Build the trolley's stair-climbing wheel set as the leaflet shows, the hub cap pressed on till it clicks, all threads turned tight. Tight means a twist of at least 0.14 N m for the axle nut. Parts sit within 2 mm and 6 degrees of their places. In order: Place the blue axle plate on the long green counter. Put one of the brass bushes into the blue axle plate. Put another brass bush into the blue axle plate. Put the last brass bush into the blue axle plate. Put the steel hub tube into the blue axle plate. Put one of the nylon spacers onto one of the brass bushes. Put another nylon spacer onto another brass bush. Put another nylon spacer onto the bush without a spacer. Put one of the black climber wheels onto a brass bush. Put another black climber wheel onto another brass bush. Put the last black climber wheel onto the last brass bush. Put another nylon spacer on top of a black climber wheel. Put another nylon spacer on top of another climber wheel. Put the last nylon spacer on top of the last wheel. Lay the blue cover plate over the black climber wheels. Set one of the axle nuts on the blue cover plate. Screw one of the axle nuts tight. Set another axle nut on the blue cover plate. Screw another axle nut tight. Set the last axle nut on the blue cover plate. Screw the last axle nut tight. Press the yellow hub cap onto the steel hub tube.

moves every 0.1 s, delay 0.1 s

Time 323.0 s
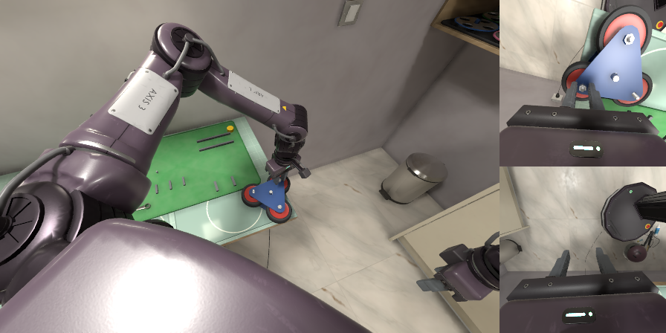C555 R600630261499600500409500458050e622540194 L526659345500600500414500449021e466545335 E530554

L498500500500454500500
L498500500500444500500
L499501500500443500500
L498500499500444500500
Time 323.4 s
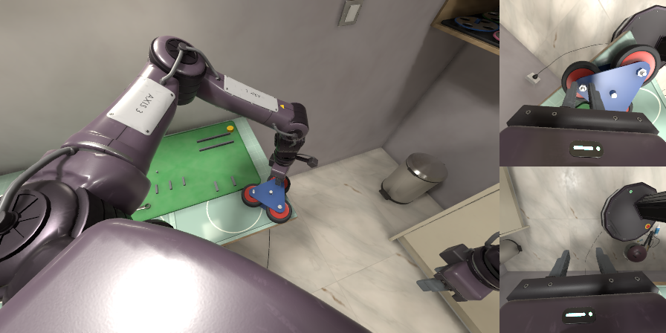C555 R600630261499600500409500458050e622540194 L526659345500600500466500406021e463549335 E530554

L497500499500444500500
L498500499500444500500
L499500500500443500500
L499500500500443500500
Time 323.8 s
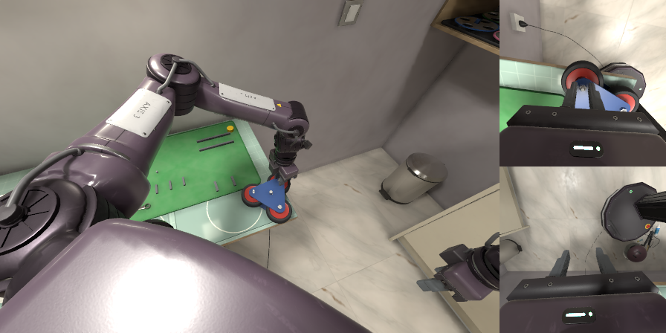C555 R600630261499600500409500458050e622540194 L526659345500600500550500413021e460556336 E530554

L499500499500444500500
L499501499500444500500
L499500499500444500500e500509499
L498500499500444500500
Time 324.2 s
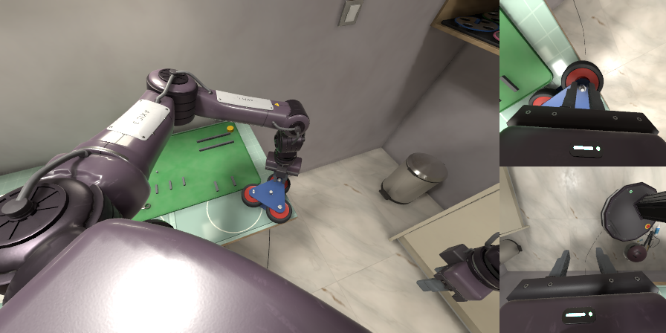C555 R600630261499600500409500458050e622539194 L526659345500600500598500483021e458563335 E530554

L499500500500443500500
L499500500500443500500e501507498
L499501499500443500500e502502499
L499500499500444500500e503499500
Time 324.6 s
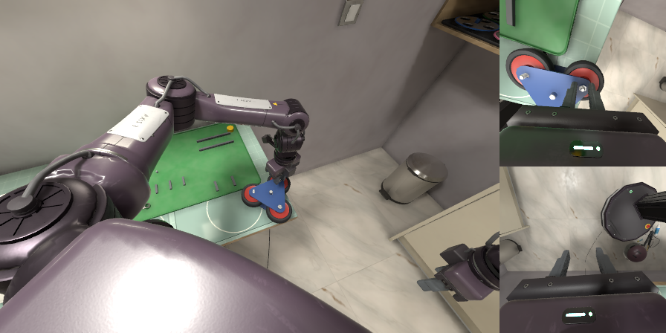C555 R600630261499600500409500458050e622540194 L526659345500600500576500564021e457566335 E530554

L498500499500444500500e502501500
L499500500500443500500e504499500
L499500500500443500500
L499500500500443500500e502502499
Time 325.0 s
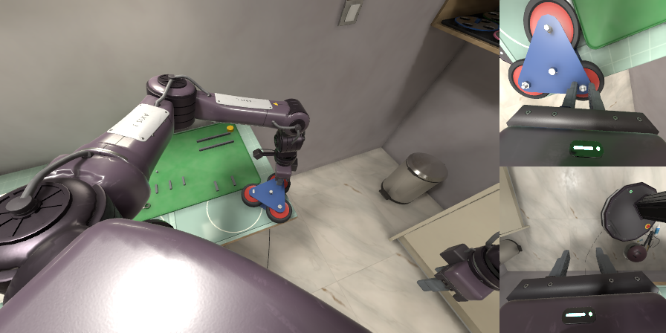C555 R600630261499600501409500458050e622540194 L526659345499600500500500600021e457565335 E530554

L498500500500443499500e501500500
L499501500500444499500e502497501
L498500499500448500479
L498500498500468500500
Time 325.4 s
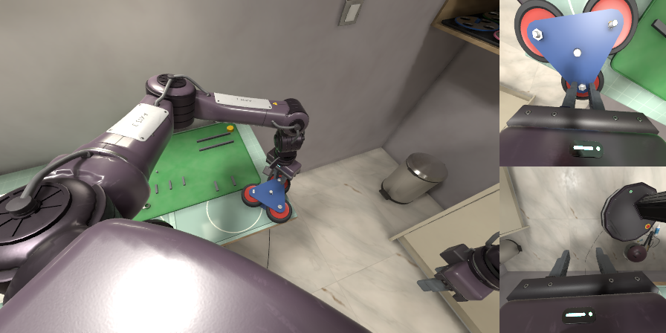C555 R600629261499600500409500458050e622539194 L526659346500600500424500565021e457565335 E530554

L499500498500489500500
hold
hold
hold
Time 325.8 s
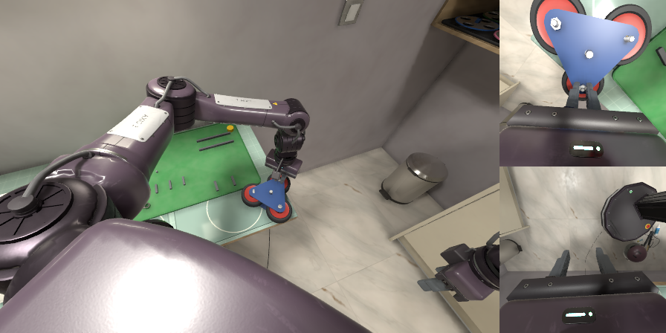C555 R600629261499600501409500458050e622539194 L526659345500600500413499549012e457566335 E530554

hold
hold
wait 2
L499501500500524500500e504495500
L499501500500547500500
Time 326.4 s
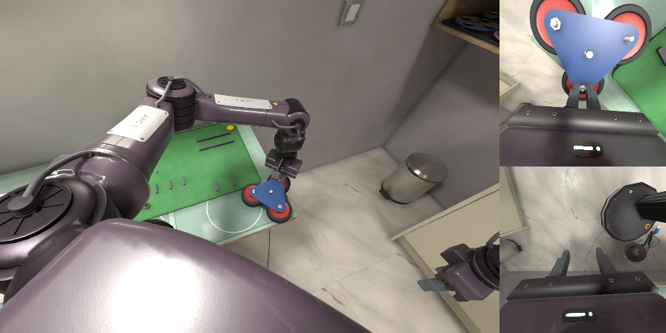C555 R600629261499600500409500458050e622539194 L526659345500600500413499549012e457566335 E530554

L499501500500555500500e506489501
L499501500500556500500
L499501500500556500500
L499501500500555500500e507487501
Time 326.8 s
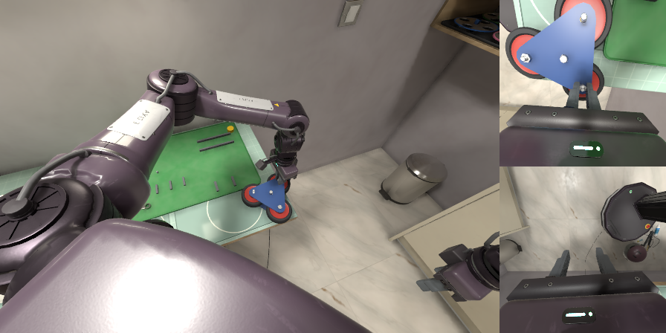C555 R600630262499600500409500458050e622540194 L526660345500600500473500596012e458562336 E530554

L499501499500556500500
L499501499500556500500
L499501499500556500500e508486499
L499501499500556500500
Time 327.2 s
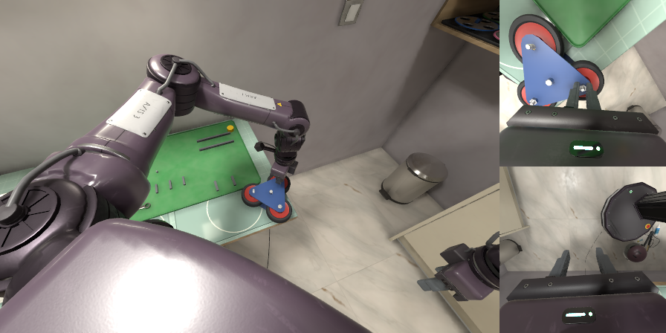C555 R600629262499600501409500458050e622539194 L526659345500600500555500584012e460556336 E530554

L499501499500556500500
L499501499500555500500
L499501499500555500500e510487498
L499501499500556500500
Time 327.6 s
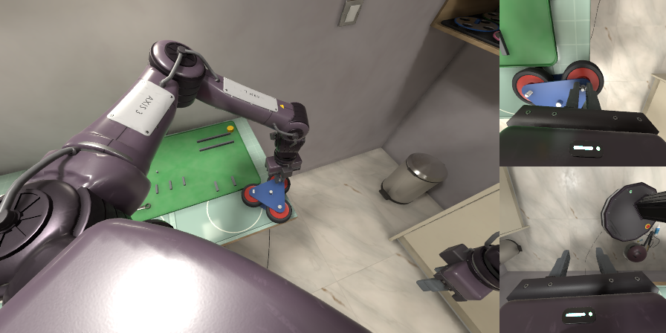C555 R600630262499600500409500458050e622540194 L526660345500600500599500513012e463550336 E530554

L499501499500556500500e508495498
L499501499500555500500e502501500
L499501499500556500500
L499501499500556500500e505499499
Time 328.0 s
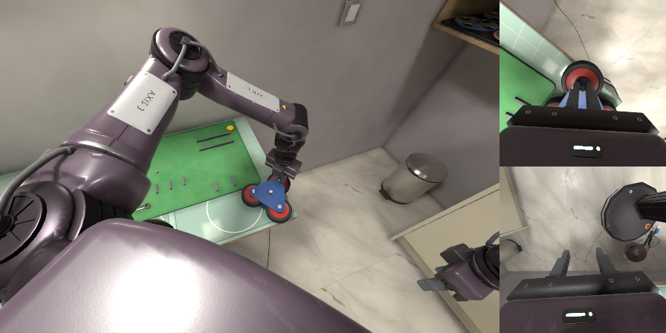C555 R600630262499600501409500458050e622540194 L526659345500600500575500434012e465546335 E530554

L499501499500556500500e501505500
L499501499500554500500e501503500
L499501499500544500500e502503500
L499501500500534500500
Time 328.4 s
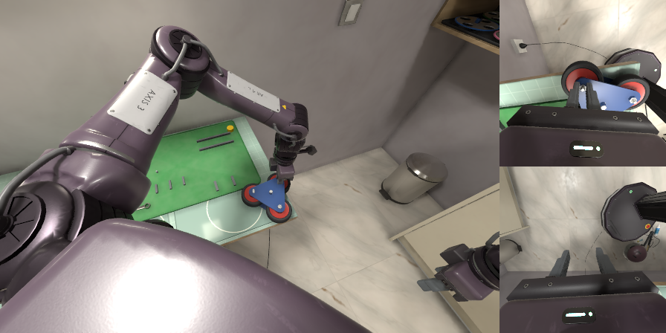C555 R600629261499600500409500458050e622539194 L526659345500600500500500400012e466545335 E530554

L499501500500527500500e502502500
L499501500500522500500e498507501
L499501500500519500500
L499501500500517500500
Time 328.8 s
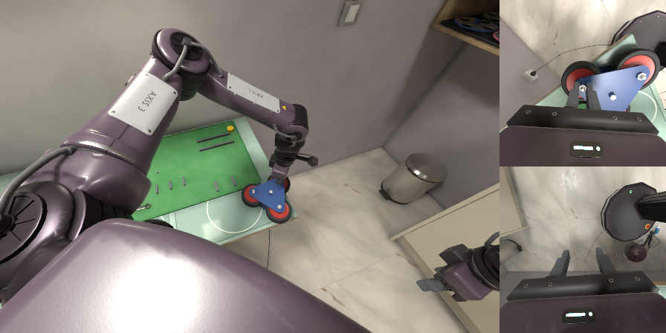C555 R600630262499600500409500458050e622540194 L526659345500600500459500409012e465547335 E530554

L499501500500516500500
L499501500500515500500
L498501500500514500500e501504500
L498501500500513500500
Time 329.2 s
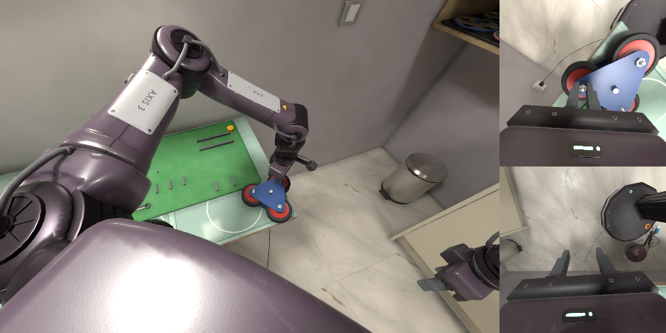C555 R600629262499600501409500458050e622539194 L526659346500600500439500421012e466545335 E530554

L498501500500511500500e501505500
L498501500500510500500
L498501500500510500500
L498501500500510500500
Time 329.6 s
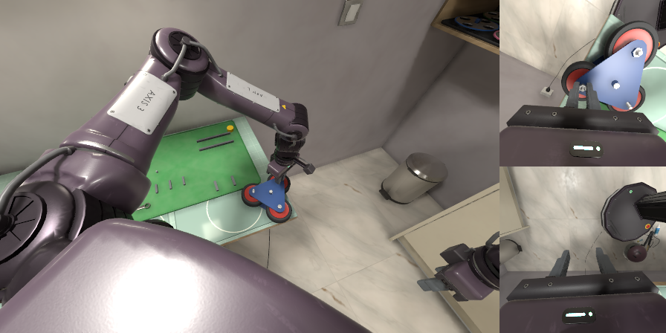C555 R600629262499600500409500458050e622539194 L526659345500600500426500432013e465546335 E530554

L498501500500509500500
L498501500500508500500
L498501500500507500500
L498501500500507500500
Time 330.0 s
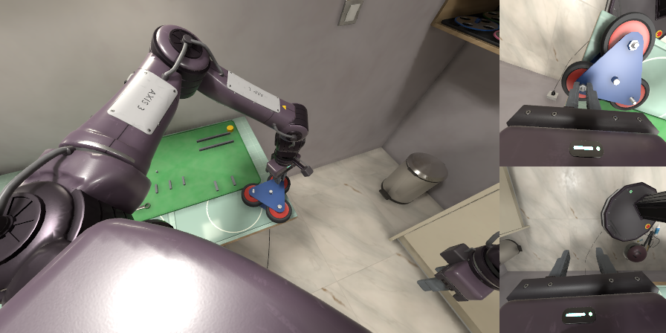C555 R600629262499600501409500458050e622539194 L526659345500600500419500442013e466545335 E530554

L498501500500505500500
hold
hold
L498501500500501500512
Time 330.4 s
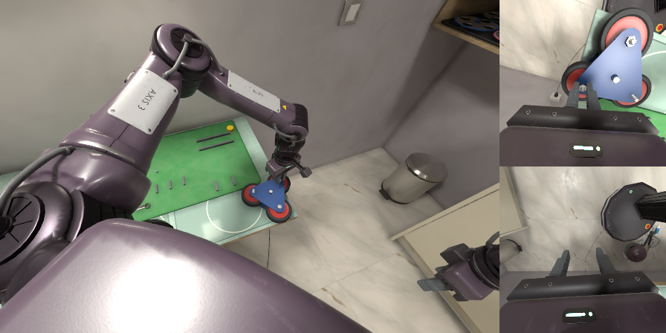C555 R600629262499600501409500458050e621539194 L526659345500600500415500447013e466545335 E530554

hold
hold
hold
hold
hold
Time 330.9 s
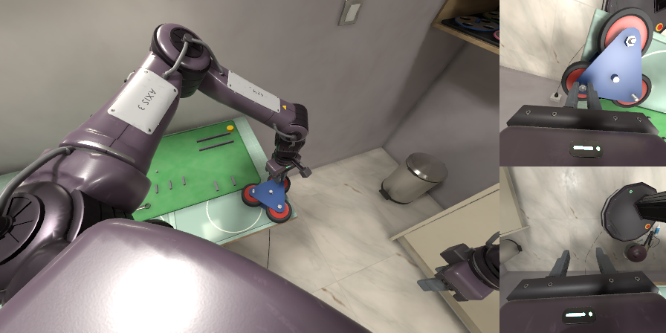C555 R600629262499600501409500458050e622539194 L525659345499600500415499447021e466545335 E530554

hold
hold
hold
L499487501
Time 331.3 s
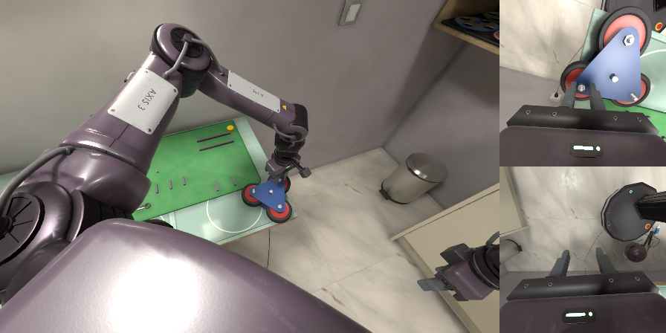C555 R600629262499600501409500458050e622539194 L525659345499600500415499448024e466545335 E530554

L494474501500498499500
L477470501500488499500
L460475501500478500504
L450486502500471500500
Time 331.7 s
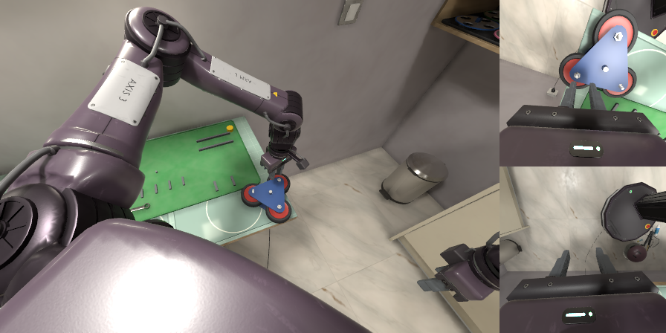C555 R600630261499600500409499458050e621539194 L518649346500600500422500437025e458540335 E530554

L446496503500468500500
L447500503500466500500e449514495
L449501503500465500500
L450502502500465501500
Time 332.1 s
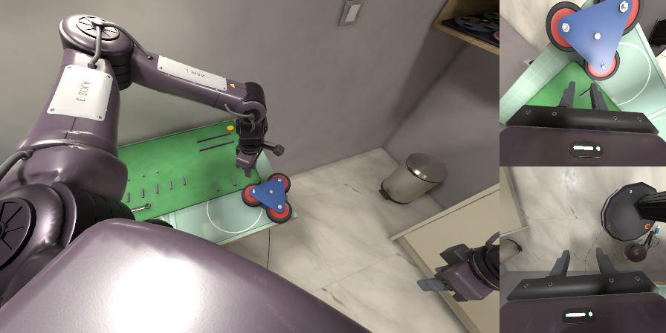C555 R600630261499600500409500458050e622540194 L496648347500600500462500407029e435541334 E530554

L452501502499465501500
L455500502500465500500
L456500502500465500500e463513480
L458500502500465500500
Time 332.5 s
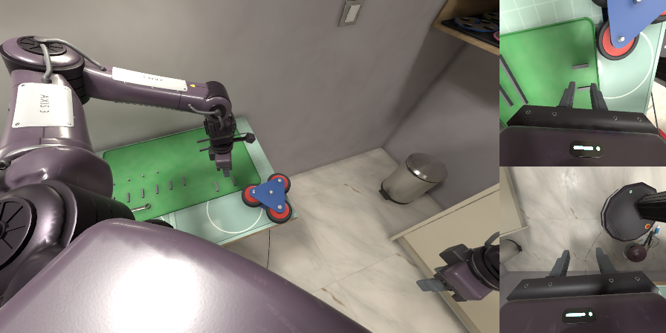C555 R600630261499600500409500458050e622540194 L475648349500600500516500401029e415545327 E530554

L458500502500465500500
L459500502500465500500
L460501501500465501500
L460500501500466501500
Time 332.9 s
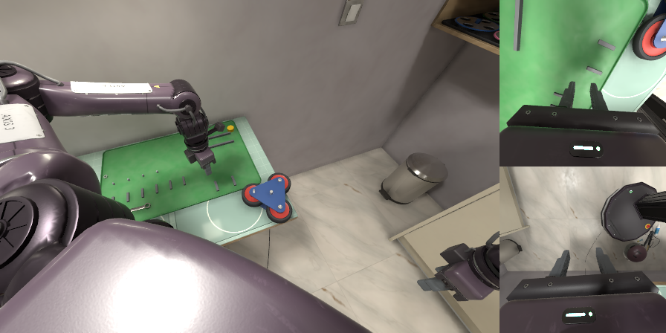C555 R601629262499600500409500458050e622539194 L457648350500600500565500424029e400550316 E530554

L460500502500466500500
L461500502500465500500
L461500501500465500500
L461501501500465501500
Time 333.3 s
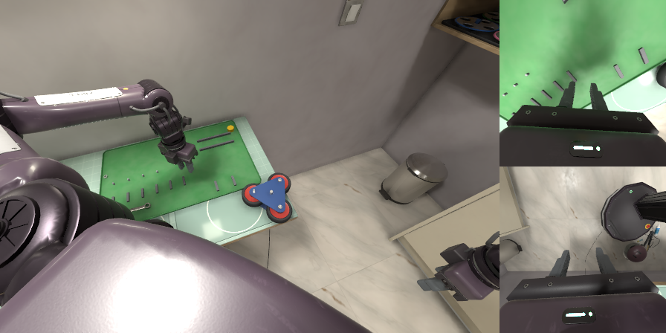C555 R601629262499600500409500458050e622539194 L439648351500600500595499469029e390553305 E530554

L460501501500465501500
L461500502501465500500
L461500501500465500500
L460500501500465500500
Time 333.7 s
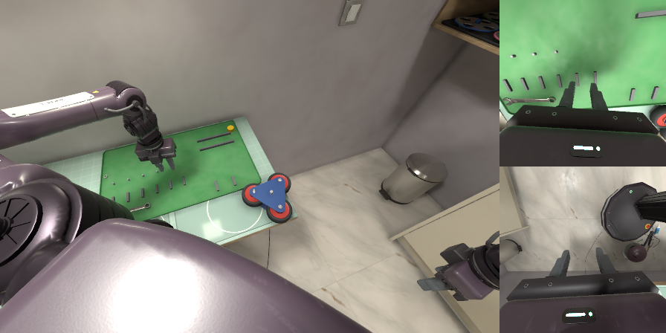C555 R601629262499600500409500458050e622539194 L422649352500600500597500524029e384555295 E530554

L459500502500465501500
L458499502500465501500
L458499502500466500500
L457500501500466500500
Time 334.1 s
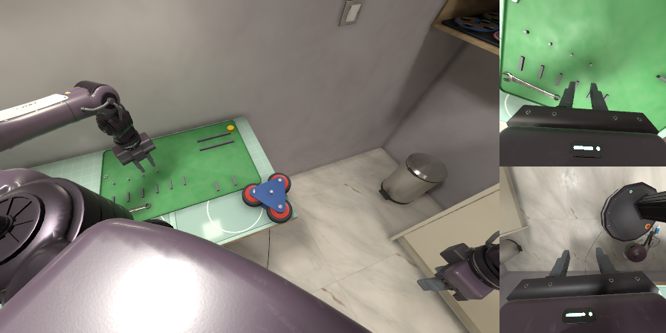C555 R601629262500600500409500458050e622539194 L403649354500600500571500571029e382555288 E530554

L455500501501465501500
L454500502501465501500
L452500502500466500500
L450500502500466500500
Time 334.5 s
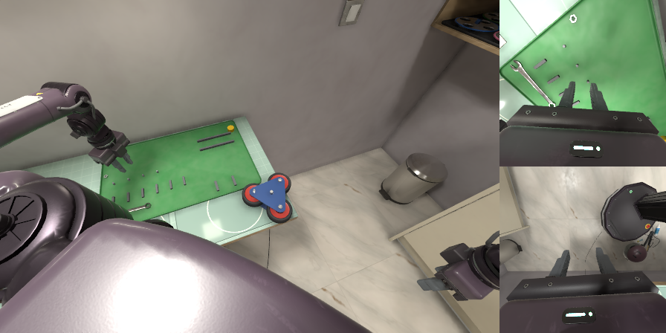C555 R601629262500600500409500458050e623539194 L383650355500600500524500597029e381555285 E530554

L449501502500467500500
L453506502500471500500
L459511501500476501500
L473515501500483501500
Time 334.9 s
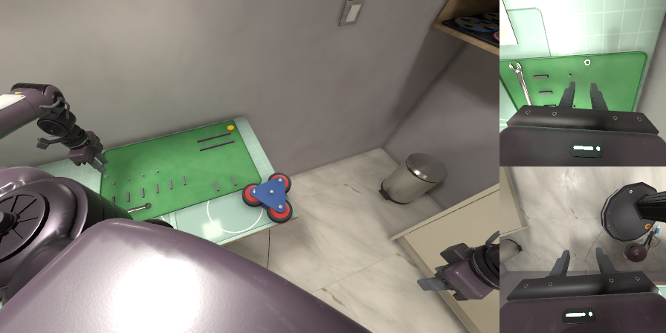C555 R601629262500600500409500458050e623539194 L361652356501600500476501597029e383555290 E530554

L486516500501489501500
L495509499501495501500
L499502498
L500499498500500500500
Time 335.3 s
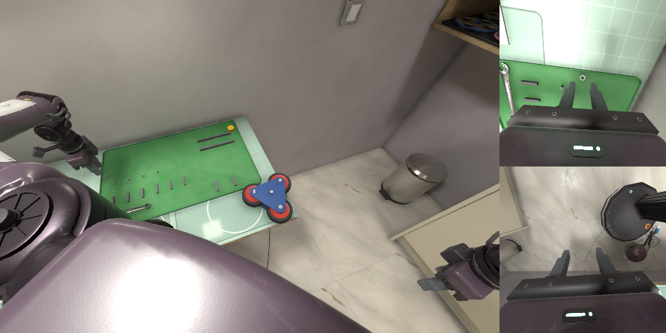C555 R601629262500600500409500458050e623539194 L355657357500600500462500592029e386555296 E530554

hold
L501499499
hold
hold
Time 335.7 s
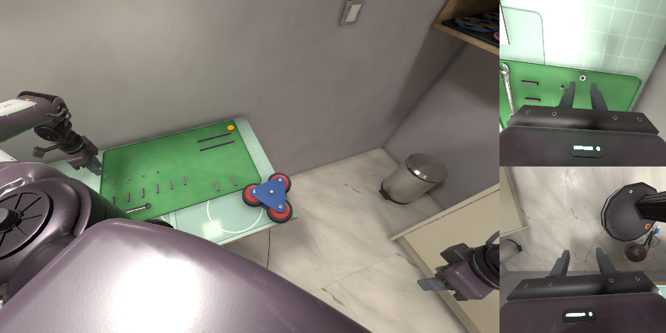C555 R601629262500600500409500458050e623539194 L355658357500600500462500592029e386555297 E530554

L501498498
L502498497
hold
L501499499
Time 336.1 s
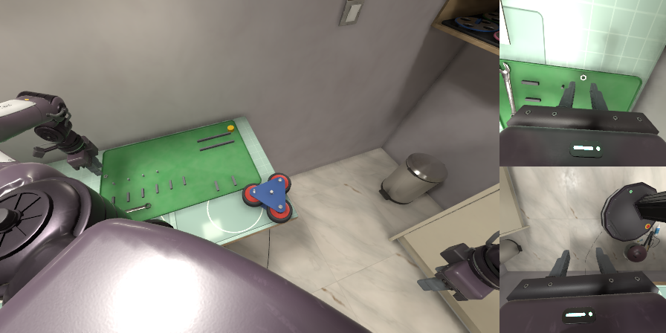C555 R601629262500600500409500458050e623539194 L355657356500600500462500593029e385555296 E530554

hold
hold
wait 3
L501508498
L501517498500499500500
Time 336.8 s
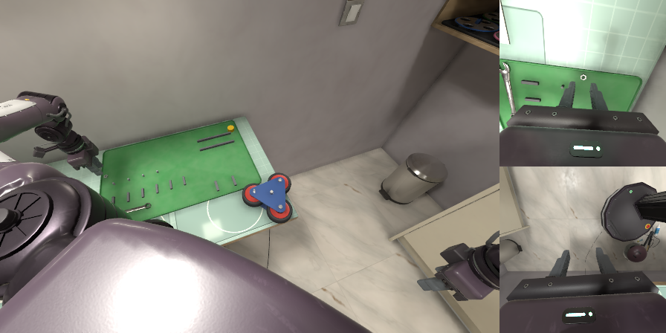C555 R601629262500600500409500458050e623539194 L355658357500600500462500592029e385555296 E530554

L501519499
L501517499
L501513499
L500508498
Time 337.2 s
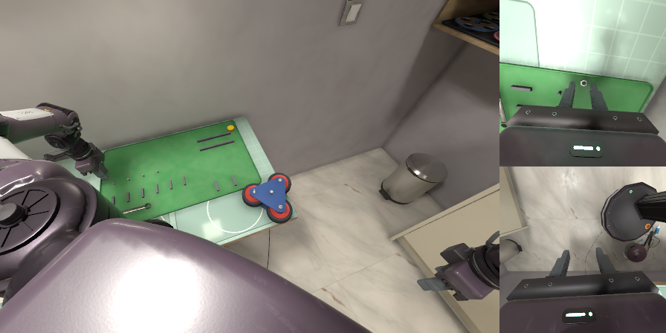C555 R601629262500600500409500458050e623539194 L356667356500600499461501592029e388555300 E530554

L500503498
hold
hold
hold
L500499499500500500472
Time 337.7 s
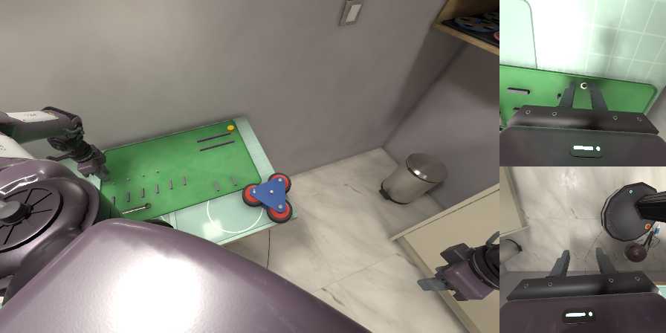C555 R601629262500600500409500458050e623539194 L356668356500600500461500592029e389555302 E530554

hold
hold
hold
hold
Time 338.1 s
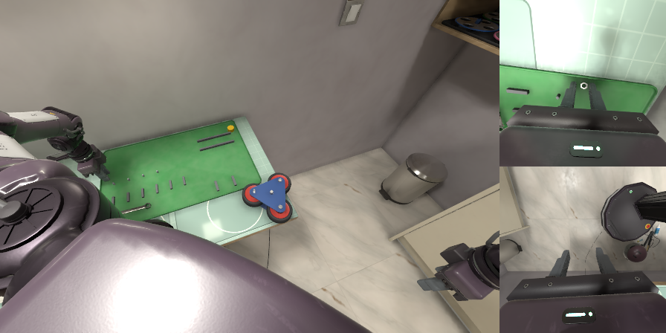C555 R601629262500600500409500458050e623539194 L356668356500600500461500592017e389556302 E530554

hold
hold
hold
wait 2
L501485499
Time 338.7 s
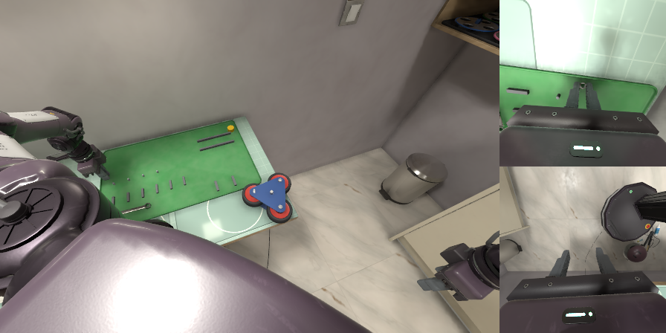C555 R601629262500600500409500458050e623539194 L356668356500600500461500592012e389556302 E530554

L502471499
L508461497500499500500e488493478
L516457495500498500500
L530465493500497500500
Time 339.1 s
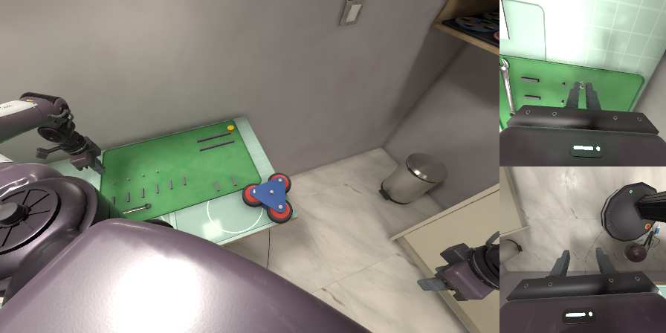C555 R601629262500600500409500458050e623540194 L358656356500600500460500592012e385554295 E530554

L545479493500497500500
L551490492499496500500
L553496492499495499500
L553498492500495499500
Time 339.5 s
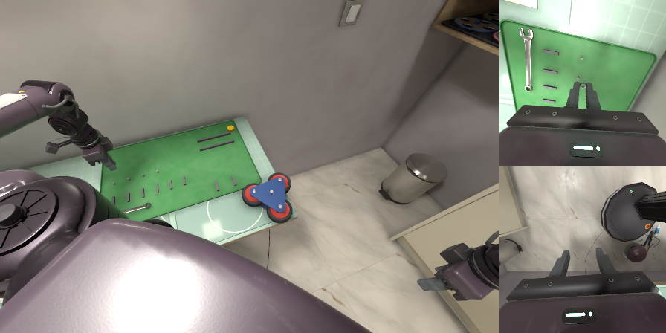C555 R601629262500600500409500458050e623539195 L377648353499600500455500589012e381553285 E530554

L553498491500495500500
L552498490500494500500
L552498491500494499500
L552498492500494499500
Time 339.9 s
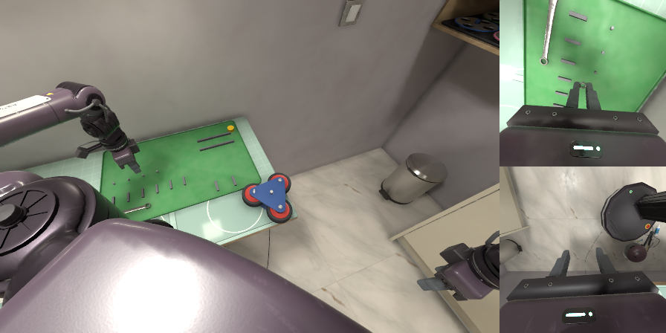C555 R601629262500600500409500458050e623539194 L401647350499600500447499585012e380553283 E530554

L552498492500494500500
L552498491500493500500
L552498491500493499500
L552498491500493499500
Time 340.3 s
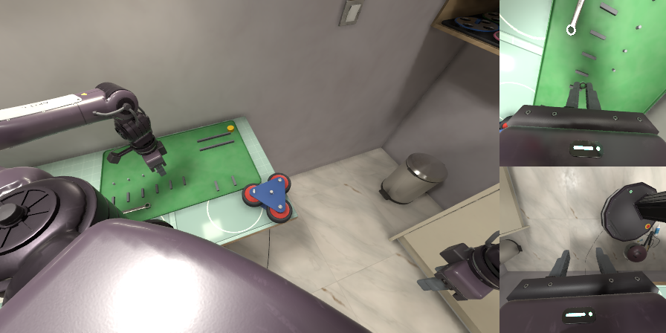C555 R601629262500600500409500458050e622539194 L424647346499600500439499579012e382553290 E530554

L552498491500494500500
L552498492500494500500
L552498492500493499500
L552498491500493499500
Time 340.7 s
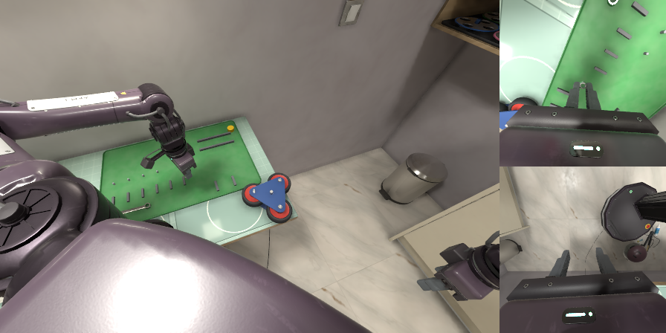C555 R601629262500600500409500458050e622539194 L447646343499600500431499573012e389553302 E530554

Re500499501 L552498491500494500500e532499537
L552498492500494500500e536497537
L552497493500494500500e539497535
L551499491500495499500
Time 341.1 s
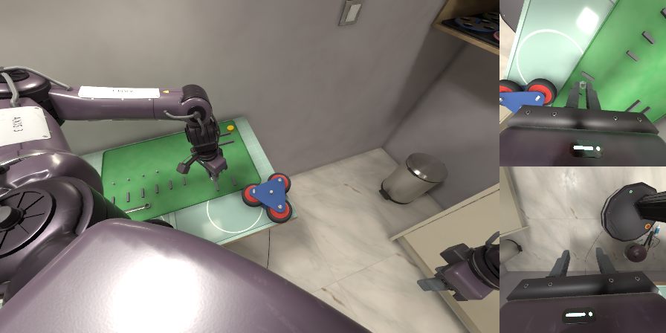C555 R601630262500600500409500458050e622539194 L470646339499600500424499566012e402553318 E530554

L551498491500495499500
L551498491500495500500
L549500492500496500500e550495522
L538506494500497499500e542494516
